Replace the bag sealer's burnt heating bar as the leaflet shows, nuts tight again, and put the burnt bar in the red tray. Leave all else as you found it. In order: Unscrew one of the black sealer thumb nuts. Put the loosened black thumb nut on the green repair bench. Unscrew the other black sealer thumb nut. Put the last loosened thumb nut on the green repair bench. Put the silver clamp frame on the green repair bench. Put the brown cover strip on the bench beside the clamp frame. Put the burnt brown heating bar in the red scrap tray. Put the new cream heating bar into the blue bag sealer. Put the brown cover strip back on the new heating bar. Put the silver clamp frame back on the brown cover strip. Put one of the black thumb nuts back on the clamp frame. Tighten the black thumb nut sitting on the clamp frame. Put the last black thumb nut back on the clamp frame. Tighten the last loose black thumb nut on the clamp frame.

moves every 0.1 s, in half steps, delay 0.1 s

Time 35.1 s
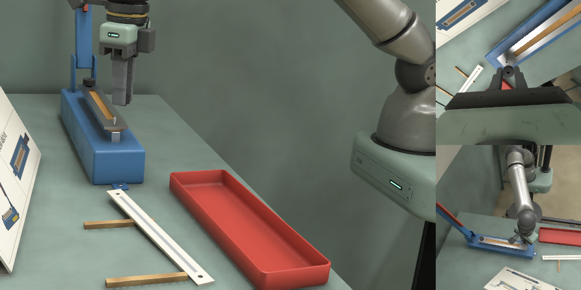C518 R467577521500600500529500596024e539504575

R529500505501592498500
R530500503501594498500
R530500503500594500500
R530500503500594500500
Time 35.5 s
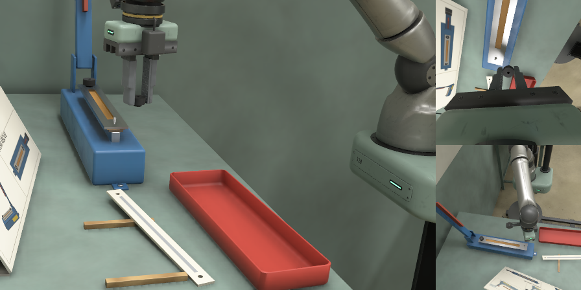C518 R473577521500600500578500562023e545498573

R530500503500594500500
R530504503500596500500
R530506503500596500500
R529512502501594498500
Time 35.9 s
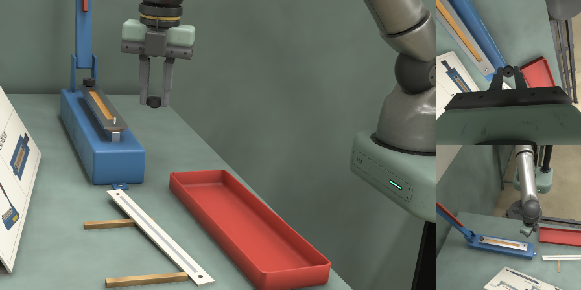C518 R480577522500600500599500485023e552492571

R530520503501594498500
R530536503500592500500
R526556503500584500500
R515578502500554500500
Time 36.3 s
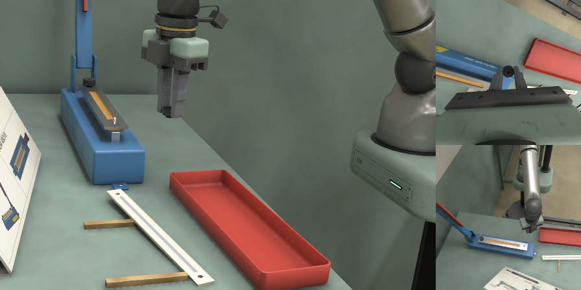C518 R486580523500600500571500429023e558489567

R506590501500522500500
R502584501
R500566500
R500544500
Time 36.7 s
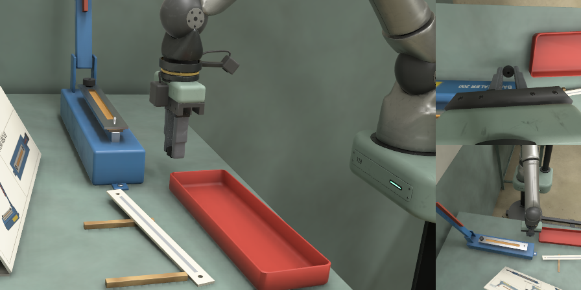C518 R489600523501600500543500410023e554493563

R500528500
R500512500
hold
hold
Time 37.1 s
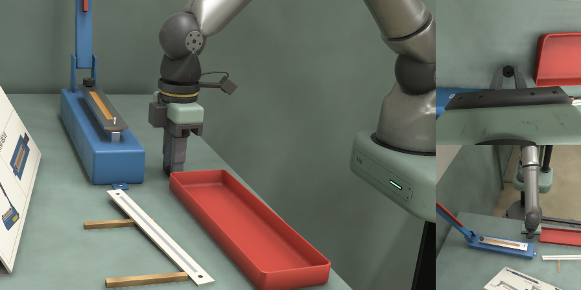C518 R489607523500600500543500410023e552496562

R500502500500500500519
hold
hold
hold
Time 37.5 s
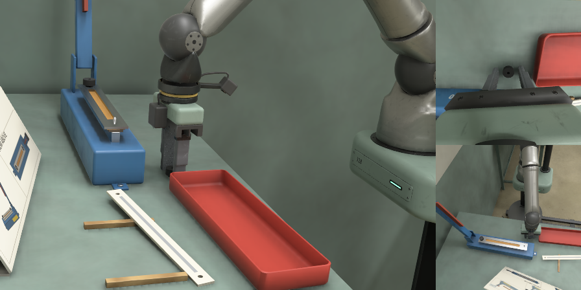C518 R489607523500600500543500410042e552496562

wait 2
R500484500
R500464500
R500438500
R500418500500502500500
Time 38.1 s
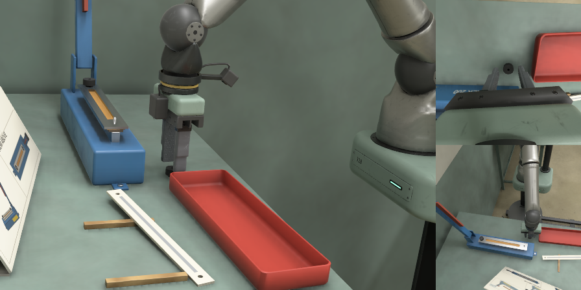C518 R489602523500600500543500410042e553494562

R494404506500512500500
R487402515500528500500
R471422534501560498500
R458452550501588498500
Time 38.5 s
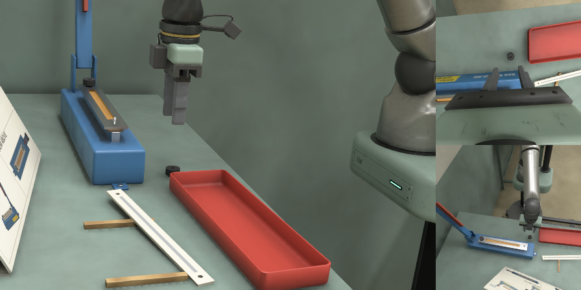C518 R487581525500600500527500404042e560488566

R451478558500600500500
R453492559500602500500
R451500558500602500500
R451502559500602500500
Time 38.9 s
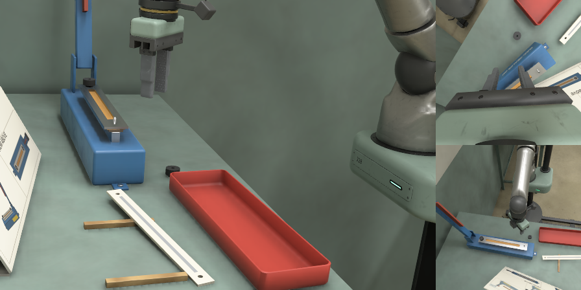C518 R477576538500600500453500412042e558489566

R452500560500602500500
R451500559500604500500
R451502558502604501500
R451500558502602501500
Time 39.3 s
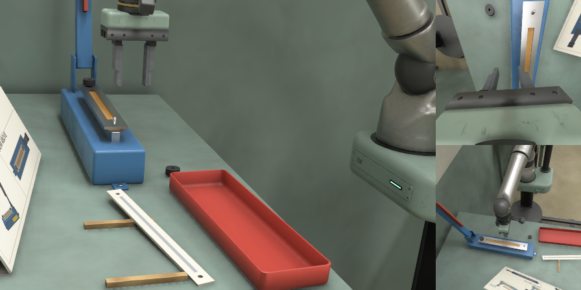C518 R467576550501600500407500462042e553493566

R451500558500602500500
R451502559500602500500
R453502559500602500500
R454500557502602501500
